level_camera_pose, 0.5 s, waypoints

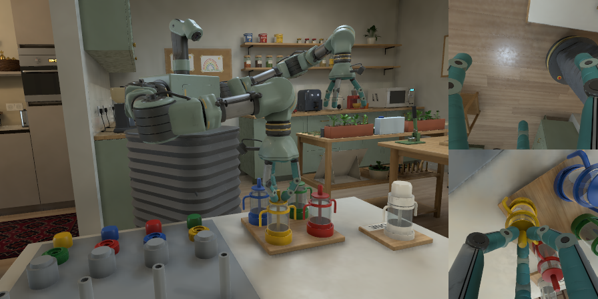R 125 240 705, 0 100 0, 71 0 70, 12, tips 0 -15 147, 12 7 146, -12 6 146. L 444 37 1144, 0 100 0, -60 0 -80, 142, tips 0 82 147, 71 -41 147, -71 -41 147. Base. Camera 373, -1 17 99, 100 4 0
R531560426500600500571500570012t500500500i500500500m500500500 L611509536500600500440500420142t500500500i500500500m500500500 B500500500

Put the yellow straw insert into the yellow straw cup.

R531560426500600500572500570019t500497500i503501500m497502500
